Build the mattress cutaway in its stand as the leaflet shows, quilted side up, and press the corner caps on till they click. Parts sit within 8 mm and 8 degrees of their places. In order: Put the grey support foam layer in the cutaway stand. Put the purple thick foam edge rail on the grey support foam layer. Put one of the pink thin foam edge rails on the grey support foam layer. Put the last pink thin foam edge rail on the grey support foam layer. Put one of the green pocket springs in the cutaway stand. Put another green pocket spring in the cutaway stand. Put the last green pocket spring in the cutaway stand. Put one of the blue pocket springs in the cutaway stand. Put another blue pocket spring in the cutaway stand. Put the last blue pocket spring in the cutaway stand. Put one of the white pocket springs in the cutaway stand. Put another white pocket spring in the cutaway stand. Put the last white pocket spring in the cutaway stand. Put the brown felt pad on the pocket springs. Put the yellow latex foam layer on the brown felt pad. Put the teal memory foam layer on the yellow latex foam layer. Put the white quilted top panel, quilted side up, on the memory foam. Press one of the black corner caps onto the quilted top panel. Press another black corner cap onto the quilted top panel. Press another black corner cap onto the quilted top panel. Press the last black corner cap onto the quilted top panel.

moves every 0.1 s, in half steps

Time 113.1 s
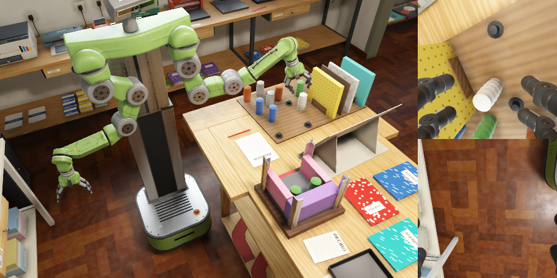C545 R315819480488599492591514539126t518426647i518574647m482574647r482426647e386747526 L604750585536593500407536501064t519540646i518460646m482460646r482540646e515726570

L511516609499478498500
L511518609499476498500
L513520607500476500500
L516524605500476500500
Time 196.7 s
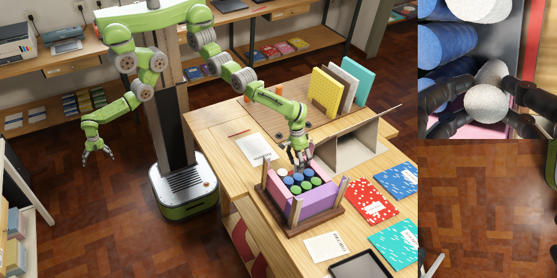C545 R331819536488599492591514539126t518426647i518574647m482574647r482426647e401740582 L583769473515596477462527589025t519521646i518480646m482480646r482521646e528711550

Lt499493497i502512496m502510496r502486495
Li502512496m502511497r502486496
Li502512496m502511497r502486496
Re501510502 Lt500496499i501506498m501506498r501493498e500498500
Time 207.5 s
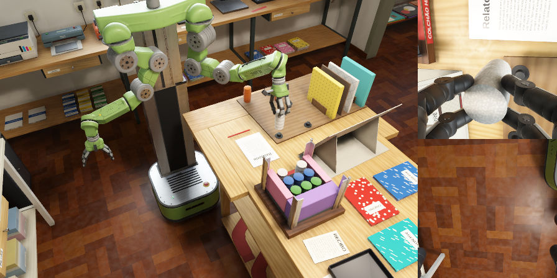C545 R331819536488599492591514539126t518426647i518574647m482574647r482426647e401740582 L573755540510595471464530588025t519520647i518479646m482480646r482521647e508730597

L494472388t499491497i501514496m501511497r501485495
L492472389493500497500
L492472389
L492472389495498496500
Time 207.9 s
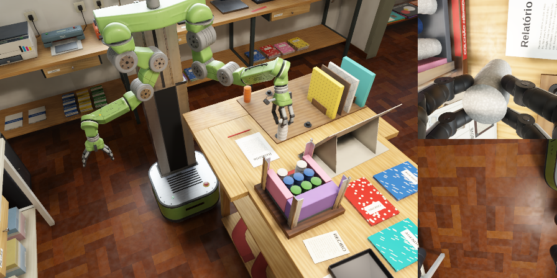C545 R331819536488599492591514539126t518426647i518574647m482574647r482426647e401740582 L572750516510595469464533587025t519520646i518479647m482479646r482521647e513725585

L492470389495498496500
L490472390492498496500
L492472389
L493474391494498495500
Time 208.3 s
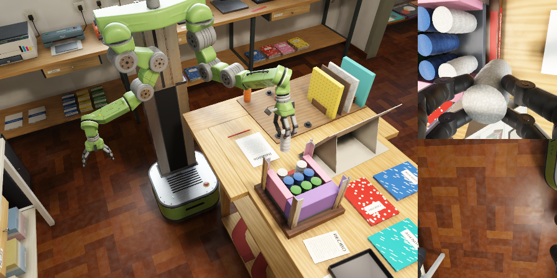C545 R331819536488599492591514539126t518426647i518574647m482574647r482426647e401740582 L570745493512594467464535586025t519520646i518479647m482479646r482521647e517718571

L494476395494498495500
L494480407
L497484432495500496500
L499490457
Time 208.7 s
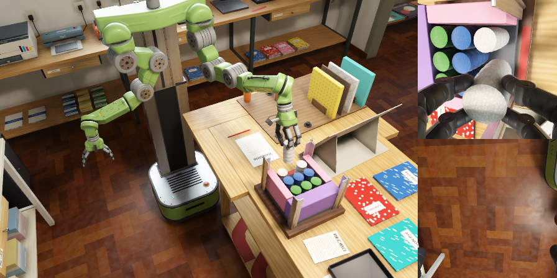C545 R331819536488599492591514539126t518426647i518574647m482574647r482426647e401740582 L569742475515593465464538585025t519520646i518479647m482479646r482521647e519709558

L500494483
L502494496
hold
hold
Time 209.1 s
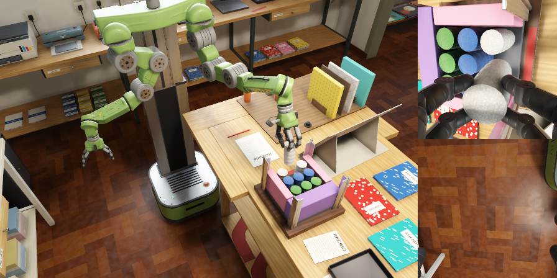C545 R331819536488599492591514539126t518426647i518574647m482574647r482426647e401740582 L570741474515592464464539585025t519520646i518479647m482479646r482521647e519709557

hold
Li501514496m501511496r501486495
L498498504
hold
hold
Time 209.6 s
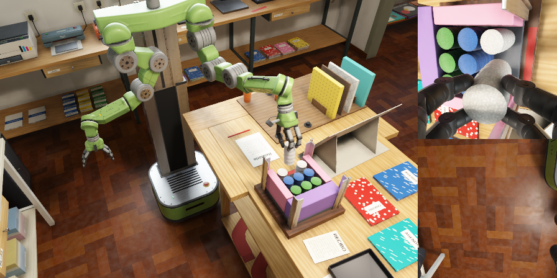C545 R331819536488599492591514539126t518426647i518574647m482574647r482426647e401740582 L570741474515592464464539585025t519520646i518479647m482480646r482521647e519709557

hold
L499508503i501514496m501511497r501486495
L499524503500498500500i501514496m501511497r501486495
L499550503503498501500i501514496m501511497r501486495
L499570503504498499500i501514496m501511496r501486495
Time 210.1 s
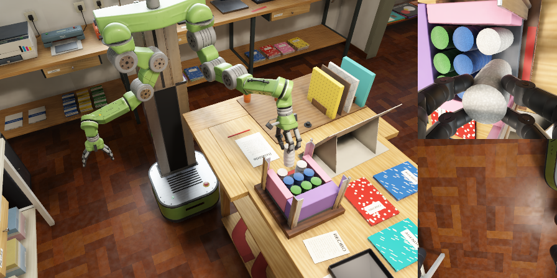C545 R331819536488599492591514539126t518426647i518574647m482574647r482426647e401740582 L570747474515592465463538585025t519520646i518479647m482479646r482521647e519711557

L499582503504498499500i501514496m501511496r501486495
L501584502504500499500i501514496m501511496r501486495
L502570496503500501500i501514496m501511496r501486495
L506552491i501514496m501511497r501486495
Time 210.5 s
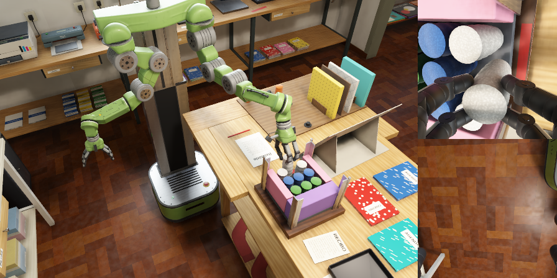C545 R331819536488599492591514539126t518426647i518574647m482574647r482426647e401740582 L570763474515594468463535586025t519520646i518479647m482480646r482521647e519718557

L508532483i501513496m501511497r501486495
L508520480502500499500i501513496m501511497r501486495
L505512482i501514496m501511496r501486495
L504506488i501514496m501511496r501486495
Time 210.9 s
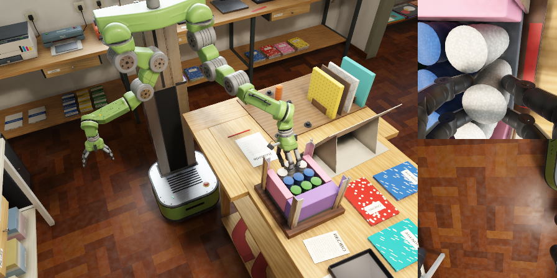C545 R331819536488599492591514539126t518426647i518574647m482574647r482426647e401740582 L572769470515594469463534586025t519520646i518479647m482479646r482521647e520717553

L501502494i501513496m501511496r501486495
L500498500i501513496m501511496r501486495
Li501513496m501511496r501486495
Li501513496m501511496r501486495
